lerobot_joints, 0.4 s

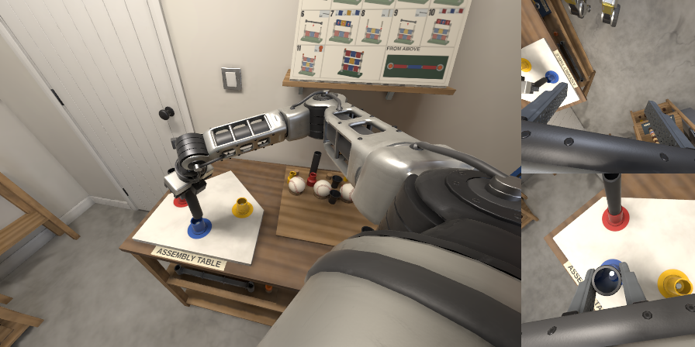R joints 86 44 -97 108 -123 66 64, 517 -147 210, 49 7 -87, 15 -99 0, 32. L joints 160 40 -112 100 -35 107 -122, 293 178 570, 0 0 -100, 0 100 0, 110. Torso joints 483. Base. Head -43 40. Camera 102 -58 585, 56 -52 -64, -68 -73 0
{"right_j1.pos": 85.8, "right_j2.pos": 43.6, "right_j3.pos": -97.4, "right_j4.pos": 108.2, "right_j5.pos": -123.0, "right_j6.pos": 66.4, "right_j7.pos": 64.4, "right_grip.pos": 29, "left_j1.pos": 159.7, "left_j2.pos": 40.4, "left_j3.pos": -112.0, "left_j4.pos": 100.3, "left_j5.pos": -35.2, "left_j6.pos": 107.3, "left_j7.pos": -121.8, "left_grip.pos": 100, "t1.pos": 482.8, "forward.pos": 0.0, "left.pos": 0.0, "turn_left.pos": 0.0, "pan.pos": -43.0, "tilt.pos": 40.1}

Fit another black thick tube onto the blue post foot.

{"right_j1.pos": 83.9, "right_j2.pos": 41.7, "right_j3.pos": -97.8, "right_j4.pos": 105.9, "right_j5.pos": -124.8, "right_j6.pos": 64.4, "right_j7.pos": 64.0, "right_grip.pos": 0, "left_j1.pos": 159.7, "left_j2.pos": 40.4, "left_j3.pos": -112.0, "left_j4.pos": 100.3, "left_j5.pos": -35.1, "left_j6.pos": 107.3, "left_j7.pos": -121.8, "left_grip.pos": 100, "t1.pos": 482.8, "forward.pos": 0.0, "left.pos": 0.0, "turn_left.pos": 0.0, "pan.pos": -42.9, "tilt.pos": 40.0}
